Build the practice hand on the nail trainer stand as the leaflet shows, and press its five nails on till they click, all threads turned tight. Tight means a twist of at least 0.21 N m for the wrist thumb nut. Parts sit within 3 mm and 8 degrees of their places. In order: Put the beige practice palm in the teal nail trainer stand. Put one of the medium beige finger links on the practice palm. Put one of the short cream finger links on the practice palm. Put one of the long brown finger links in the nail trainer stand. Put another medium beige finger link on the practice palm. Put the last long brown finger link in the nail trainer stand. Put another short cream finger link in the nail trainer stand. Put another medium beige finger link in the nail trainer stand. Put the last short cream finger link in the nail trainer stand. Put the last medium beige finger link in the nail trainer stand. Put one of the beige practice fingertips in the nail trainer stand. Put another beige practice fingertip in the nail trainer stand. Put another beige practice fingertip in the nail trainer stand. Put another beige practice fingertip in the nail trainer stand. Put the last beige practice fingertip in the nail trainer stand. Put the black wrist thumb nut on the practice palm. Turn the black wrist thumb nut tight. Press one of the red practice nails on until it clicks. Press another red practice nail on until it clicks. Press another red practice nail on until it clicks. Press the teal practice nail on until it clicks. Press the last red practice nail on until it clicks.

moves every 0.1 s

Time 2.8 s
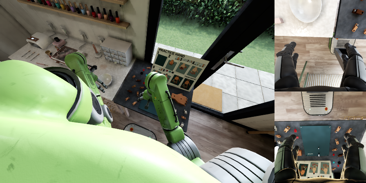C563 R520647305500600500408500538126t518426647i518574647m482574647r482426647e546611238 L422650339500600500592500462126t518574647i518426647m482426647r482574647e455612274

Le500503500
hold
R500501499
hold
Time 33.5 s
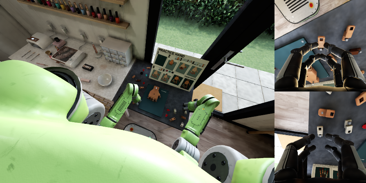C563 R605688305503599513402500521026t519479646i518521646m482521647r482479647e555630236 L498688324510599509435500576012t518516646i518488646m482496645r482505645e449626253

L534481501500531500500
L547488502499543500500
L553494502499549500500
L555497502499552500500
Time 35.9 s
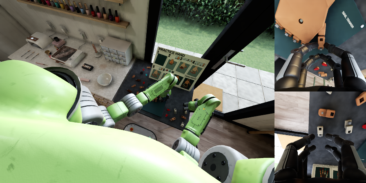C563 R604686305503599513402500521026t519479646i518521646m482521647r482479647e555629236 L554688327502599486595502532012t518516646i518488646m482496645r482505645e490618290

L499500501
L500501501
hold
L499501499
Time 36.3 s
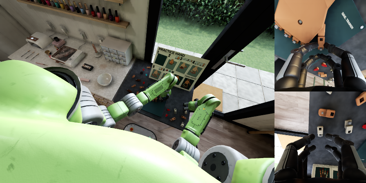C563 R604686305503599513402500521026t519479646i518521646m482521647r482479647e555629236 L554689327502599486595502532012t518516646i518488646m482496645r482505645e491618291

hold
hold
hold
L500500499
L500501500t500483493i500523489m500522487r500479488
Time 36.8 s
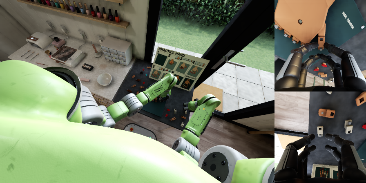C563 R604686305503599513402500521026t519479646i518521646m482521647r482479647e555629236 L554689327502599486595502532012t518516646i518488646m482496645r482505645e491618291

Lt500494498i500508497m500508497r500492497
Lt500501500i500499500m500499500r500501500
L499500499t500501500m500499500
Lt500502499i500499499m500499499r500501499
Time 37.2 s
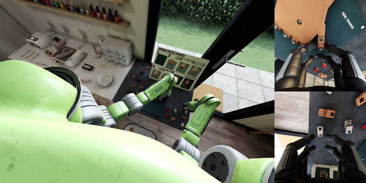C563 R604686305503599513402500521026t519479646i518521646m482521647r482479647e555629236 L554690327502599486595502532016t518517646i518485647m482494646r482507646e491618291

Lt500502500i500499500m500498500r500501500
Lt500504500i500497500m500497500r500503500
hold
Lt500501500m500497500r500504500
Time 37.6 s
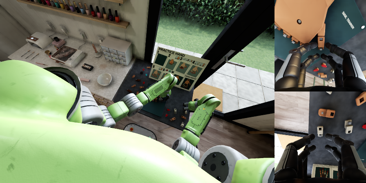C563 R604686305503599513402500521026t519479646i518521646m482521647r482479647e555629236 L554690327502599486595502532021t518521646i518484646m482491646r482510646e491618291

Lt500498500i500498500
Lt500496500i500498500
Li500498500m500499500
L499498500
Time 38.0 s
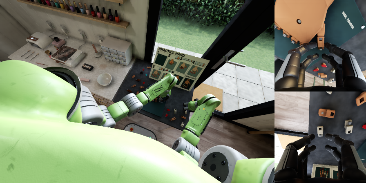C563 R604686305503599513402500521026t519479646i518521646m482521647r482479647e555629236 L554690327502599486595502532020t518518646i518483646m482489646r482512646e491618291

L499495499
L499494499m500499500
L499495499t500501500m500493500r500505500
Lm500493501r500506501
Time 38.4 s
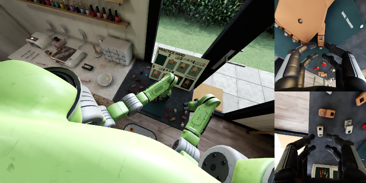C563 R604686305503599513402500521026t519479646i518521646m482521647r482479647e555629236 L554688327502599486595502532020t518518646i518481646m482487646r482513646e491618290

Lm500494501
Lt500501501
R499500500 Lr500502500
R499507500 Lm500499500
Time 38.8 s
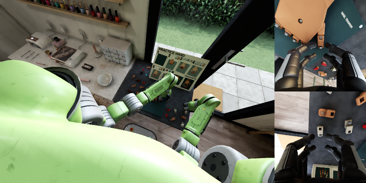C563 R604687305503599513402500521026t519479646i518521646m482521647r482479647e555629236 L554688327502599486595502532022t518519647i518481646m482482647r482519647e491618291

R499515500500501500500t500502500i500498500m500497500r500503500
R499516500t500505500i500496500m500495500r500505500
R499512500i500496500m500495500r500505500
R499506500t500505500i500495500m500495500r500505500 Li500499501
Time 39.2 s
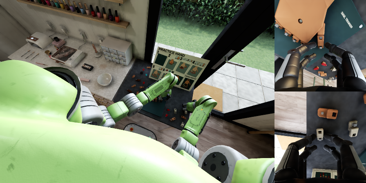C563 R604693305503599513402500522018t519483646i518518646m482517647r482483647e555631236 L554688327502599486595502532022t518519647i518481646m482481647r482519647e491618290

R499502499t500505500i500496500m500495500r500505500
Rt500505500i500495500m500495500r500505500
Rt500499500i500501500m500495500r500505500
Rm500495500r500505500
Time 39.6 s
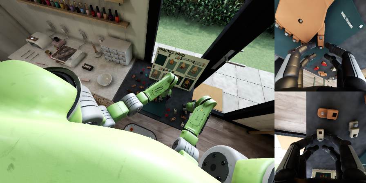C563 R604693305503599513402500522016t519485647i518517647m482511647r482489647e555631236 L554688327502599486595502532023t518519647i518480647m482481647r482519647e491618291

Ri500500499m500495500r500505500
Rm500495500r500505500
Rt500501500m500497500r500503500
Rt500510496i500487495m500489494r500512494
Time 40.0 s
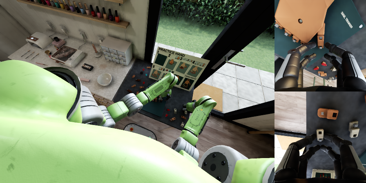C563 R604693305503599513402500522017t519484647i518517646m482507647r482493647e555631236 L554688327502599486595502532023t518519647i518480647m482481647r482519647e491618291

Rt500518492i500475489m500477487r500523487
Rt500523488i500468483m500470480r500530480
Rt500522489i500469484m500471482r500529481
Rm500472482 L499498500500499500500
Rr500528482 L498489501500496500500
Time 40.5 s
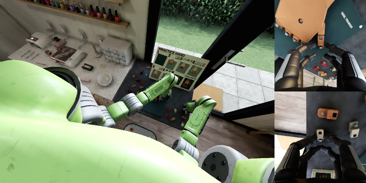C563 R604693305503599513402500522012t519487646i518514645m482505645r482495645e555631236 L554688327502599486594503533023t518519647i518480647m482481647r482519647e491617291

L496479504500490500500
L492480511500477500500
L487488517500464500500t500502500i500498500m500498500r500502500
L483495523500454500500
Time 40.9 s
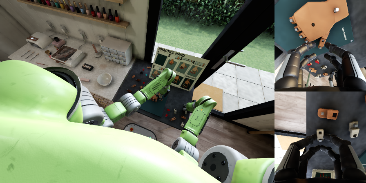C563 R604693305503599513402500522012t519487646i518514645m482505645r482495645e555631236 L551681333507599488575502566025t518520647i518480647m482480647r482520647e488617291

R499497500 L480499527500448500500m500498500
R497487500500498500500 L479501529500445500500
R492476502500494500500 L478502529500444500500
R475475507500480500500 L477501529501445500500
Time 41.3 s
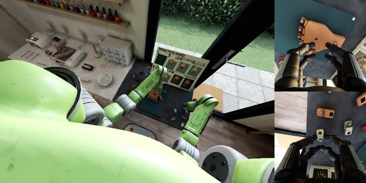C563 R602687306502599514401500515012t519487646i518514645m482505645r482495645e554630236 L543681345514599497507502600027t518521647i518479647m482479647r482521647e482622291

R456480513500464500500 L475501529501445500500
R440489516500452500500 L474501528501445500500
R434494518500446500500e496498498 L473500528501445500500e493502503
R431498517500443500500 L471500528501444501500
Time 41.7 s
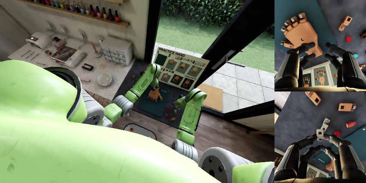C563 R578683313494599512414501449012t519487646i518514645m482505645r482495645e552628234 L532682357512599508435502576027t518521647i518478647m482479647r482521647e478625291

R432499516500442500500 L471501527500444501500
R433499514500442501500 L471501526500445501500
R434498514500442501500 L470501524501445501500
R435498514500442501500 L469500523501445501500
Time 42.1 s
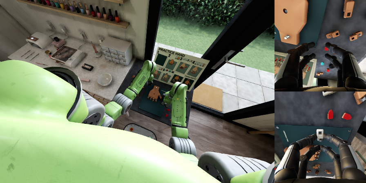C563 R551683318488599503478500402012t519487646i518514645m482505645r482495645e551626239 L520683368502599514400501507027t518521647i518478647m482479647r482521647e477626294

R437499513500442501500 L469500521501445500500
R440499512500443501500e490485528 L469500520500444500500e500501508
R443499512500446501500e493489517 L470501519500445501500e501496518
R451501511501453501500e486489527 L472500517500446501500e501494520
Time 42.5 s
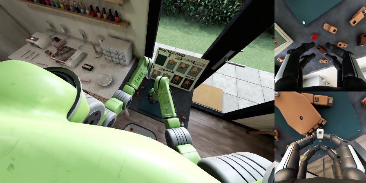C563 R528683323489599494553500415012t519487646i518514645m482505645r482495645e547622249 L508684376491599511424500435027t518521647i518478647m482479647r482521647e477625300

R461505510500461501500e486493525 L474501515500449501500e500494520
R476510506500475501500e491496517 L478501512500455500500e499494518
R488514502500488501500 L483502509500463500500
R496510500 L489504506501474500500
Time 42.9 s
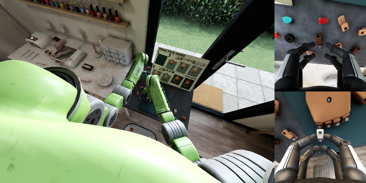C564 R519687325492599490576500435012t519487646i518514645m482505645r482495645e543620256 L499684381487599503475500403027t518521647i518478647m482479647r482521647e477623307

R499504499501499501500 L493506503501484500500
L497505500500493500500
hold
R501499499
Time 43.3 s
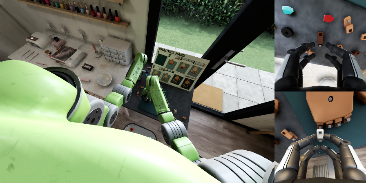C563 R519687326491599490577501436012t519487646i518514645m482505645r482495645e542620257 L498686382486599502484500401027t518521647i518478647m482479647r482521647e476623309

hold
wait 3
L501498499
hold
hold
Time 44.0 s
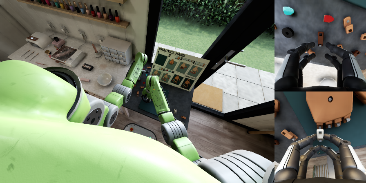C563 R519687325491599490577501436012t519487646i518514645m482505645r482495645e543620256 L498686382486599502484500401027t518521647i518478647m482479647r482521647e476623309

hold
R501502500500500501500
R502504502499500501500
R503504502
R502502501
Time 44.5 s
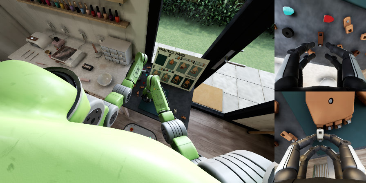C563 R519689326490599489577501436012t519487646i518514645m482505645r482495645e543620258 L498686382486599502484500401027t518521647i518478647m482479647r482521647e476623309

R502501500
R502501500
R501501501
hold
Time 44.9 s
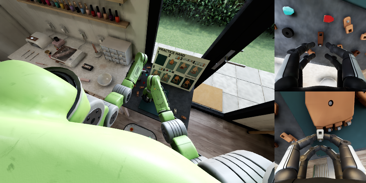C563 R520689327490599489577501436012t519487646i518514645m482505645r482495645e543621258 L498686382486599502484500401027t518521647i518478647m482479647r482521647e476623309

R499501500
R500501498
hold
hold
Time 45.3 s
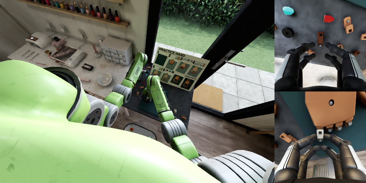C563 R520690327490599489577501436012t519487646i518514645m482505645r482495645e543621258 L498686382486599502484500401027t518521647i518478647m482479647r482521647e476623309

hold
hold
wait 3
R501501499500500501500
R501502499t500516493i500476489m500478488r500522488
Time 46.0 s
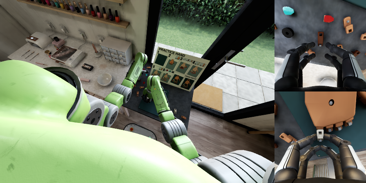C563 R520690327489599489577501436012t519487646i518514645m482505645r482495645e543621258 L498686382486599502484500401027t518521647i518478647m482479647r482521647e476623309

R500502499501500501500t500506498i500491497m500492496r500508496
Rt500499500i500501500m500501500r500499500
Rt500499500i500501500m500501500r500499500
Rt500499500i500501500m500501500r500499500
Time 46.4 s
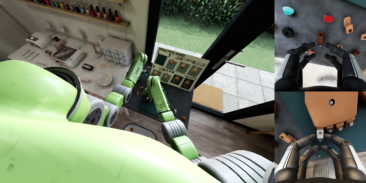C563 R520691327489599490577502436016t519484646i518517646m482507646r482493646e543621258 L498686382486599502484500401027t518521647i518478647m482479647r482521647e476623309

Rt500498500i500502500m500502500r500498500
Rt500495500i500505500m500506500r500494500
Rt500495500i500505500m500510500r500490500
Rt500498500i500503500m500509500r500490500
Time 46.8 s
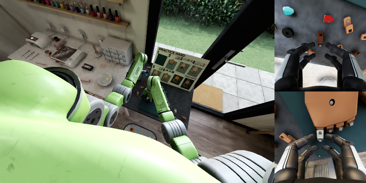C563 R520691327489599490577502436025t519480646i518521646m482514646r482486646e543621258 L498686382486599502484500401027t518521647i518478647m482479647r482521647e476623309

Rt500501500i500500501m500507500
Ri500498500
Ri500498500
R500498499m500501501
R500495499
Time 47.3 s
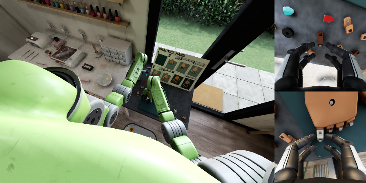C563 R520690327489599490577502436023t519481646i518520646m482519646r482481646e543621258 L498686382486599502484500401027t518521647i518478647m482479647r482521647e476623309

R500494499
R500496499
R501498499
hold
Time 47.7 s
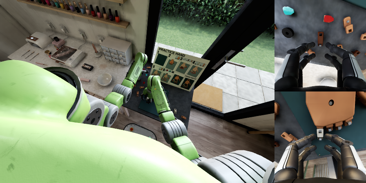C563 R520689327489599490577502436023t519481646i518520646m482520647r482481646e543621258 L498686382486599502484500401027t518521647i518478647m482479647r482521647e476623309

R500499499
R500497499 L500499499500500502500
R502488499 L499499499502500511500
R507479498 L499499499503500520500
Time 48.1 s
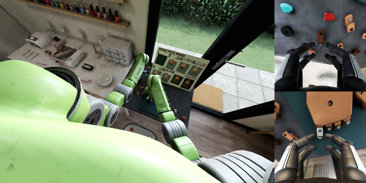C563 R521686327489599490577502436022t519481646i518520646m482519647r482481646e543620257 L497686382477597504484500401027t518521647i518478647m482479647r482521647e478622309

R521477496501500498500 L499504498504500522500
R536481493502500497500t500497500i500502500m500502499r500497500 L500510499503500519500t500496500i500504500m500503500r500497500
R549484492503500496500m500502499 L500513498502500511500t500494500i500506500m500505500r500495500
R556487491503500496500t500498500m500502500 L501510499t500494500i500506500m500505500r500495500
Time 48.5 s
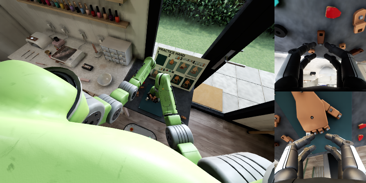C563 R536678325493600494577502436026t519479646i518521646m482521646r482479646e546618252 L496690382456590507484500401018t518516647i518482647m482482647r482518647e485620312

R557489490503500495500 L499506498t500494500i500506500m500505500r500495500
R554491490503500495500 Lt500499500i500503500m500505500r500495500
R547493492503500496500 L499500499i500501499m500505500r500495500
R539496494502500496500 Lt500500499m500505500r500495500
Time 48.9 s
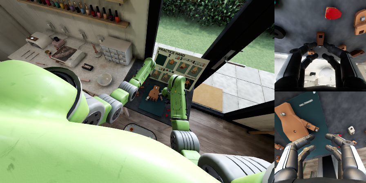C563 R557675322497600499576501436027t519478646i518521646m482522647r482478646e551617246 L496691382457590507484500401016t518515647i518484647m482488647r482512647e485620312

R527500496 Lm500505500r500495500
R516504497501499498500 Lm500505500r500495500
R507504498 Lm500506500r500495500
R502502498 Lt500498499i500502499m500502499r500499499
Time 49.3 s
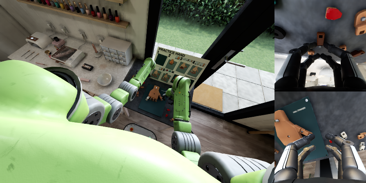C563 R563676321499600500577500436027t519478646i518521646m482522647r482478646e552617244 L496691382457590507484500401016t518516647i518484647m482493647r482507647e485620312

Lt500490496i500514495m500512494r500488494
Lt500482492i500525488m500523486r500477486
Lt500478489i500532483m500529481r500471481
L500499499m500528482r500472482
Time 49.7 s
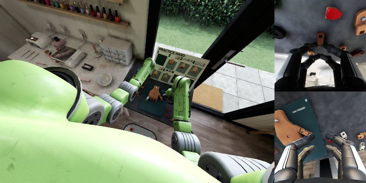C563 R563676321500600500577500436027t519478646i518521646m482522647r482478646e552617244 L496691382457590507484500401012t518513646i518486646m482495645r482505645e485620312

L500497499
L500487498500502500500
L501476497500507500500
L504475492500521500500
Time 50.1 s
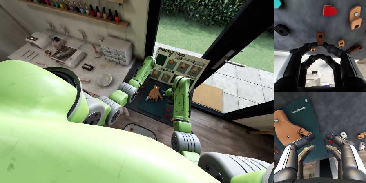C563 R563676320500600500577500436027t519478646i518521646m482522647r482478646e551617244 L497685382458590510477500403012t518513646i518486646m482495645r482505645e484621310

L507481486500536501500
L510490481500548501500
L512495479500554501500
L513499478500556501500
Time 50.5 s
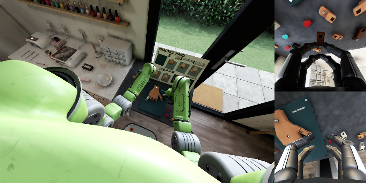C563 R563676321500600500577500436027t519478646i518521646m482522647r482478646e552617245 L502681375473590535421500439012t518513646i518486646m482495645r482505645e476628293

L513500478500557500500
L514500478500557500500
L514499477500557500500
L514499475500557500500
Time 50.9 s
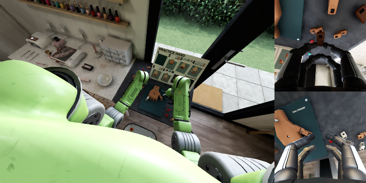C563 R563676321500600500577500436027t519478646i518521646m482522647r482478646e552617245 L508681367506590543401499515012t518513646i518486646m482495645r482505645e465633276

L513499475500556500500
L513500474500556500500
L513500474500556500500
L511499477500550500500
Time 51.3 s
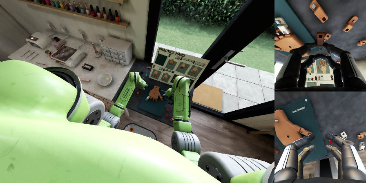C563 R563676321500600500577500436027t519478646i518521646m482522647r482478646e552617245 L515680356534590527441498580012t518513646i518486646m482495645r482505645e460632270

L509499479500543500500
L508500480500540500500
L509499478500545500500
L510499474499552500500
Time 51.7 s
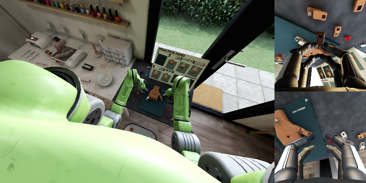C563 R563676321500600500577500436027t519478646i518521646m482522647r482478646e552617245 L519680346544590503498498600012t518513646i518486646m482495645r482505645e461637273

L509499472499556500500
L508499472500557500500
L508499472500557500500
L508499472500557500500e518492524
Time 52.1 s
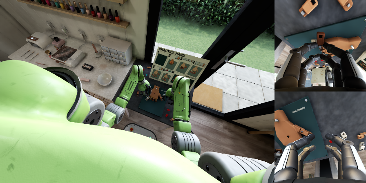C563 R563676321500600500577500436027t519478646i518521646m482522647r482478646e552617245 L522680334533590471571497571012t518513646i518486646m482495645r482505645e466633283

Re500498501 L507498474500557500500e521490522
L507499475500557500500
L507498476499556500500
L505500477499553500500
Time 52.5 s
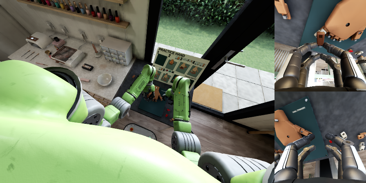C563 R563677321500600500577500436027t519478646i518521646m482522647r482478646e552617244 L523680324502590456600497499012t518513646i518486646m482495645r482505645e474626289

L504501481500546500500
L503505484500538499500
L502511490500525499500
L501514495500513500500
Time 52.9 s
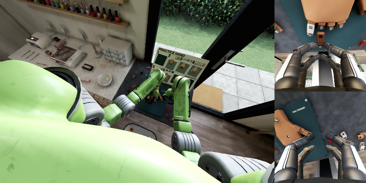C563 R563676321500600500577500436027t519478646i518521646m482522647r482478646e551617245 L524684319483590460589496454012t518513646i518486646m482495645r482505645e480620290

L500510498
hold
hold
hold
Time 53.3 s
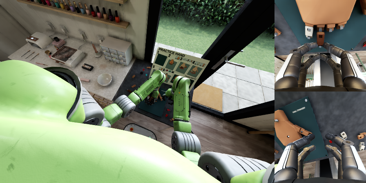C563 R563677321500600500577500436027t519478646i518521646m482522647r482478646e552617244 L524685318482590460588497452012t518513646i518486646m482495645r482505645e481621289

hold
L500502501499501499500
L500504502
L499504502499501499500e502499503
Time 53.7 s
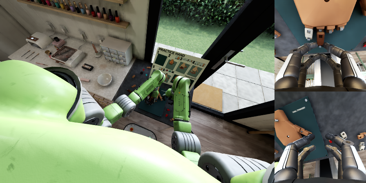C563 R563677321500600500577500436027t519478646i518521646m482522647r482478646e552617245 L524687319482589459587495452012t518513646i518486646m482495645r482505645e481621290

L499503501e501497502
L500501501e502498502
L501501501501500500500e502500502
Le502501501
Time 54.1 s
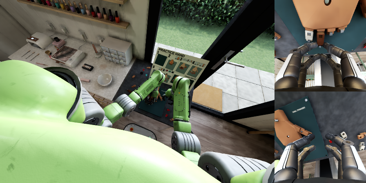C563 R563677321500600500577500436027t519478646i518521646m482522647r482478646e552617245 L525688320482590459587495451012t519513646i518486646m482495645r482505645e482621291

L501501499
L500501499
L499501499
hold
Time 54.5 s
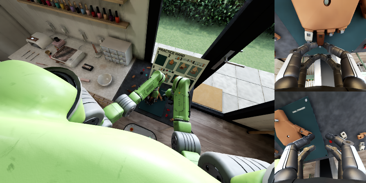C563 R563677321500600500577500436027t519478646i518521646m482522647r482478646e552617244 L525688320482590459587495451012t519513646i518486646m482495645r482505645e482621291

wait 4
L499500499
hold
hold
hold
L499500499
L499501499499499501500t500484493i500524488m500521488r500479488
Lt500494498i500509497m500508497r500492497
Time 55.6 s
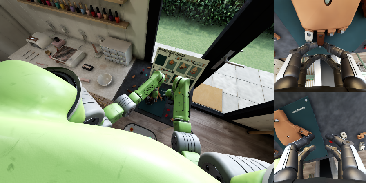C563 R563677321500600500577500436027t519478646i518521646m482522647r482478646e552617245 L524689320482589459587495452012t519513646i518485646m482495645r482505645e482622291

L500500500t500501500i500499500m500499500r500501500
Lt500501500i500499500m500499500r500501500
Lt500501500i500499500m500499500r500501500
Lt500502499i500498499m500498499r500502499
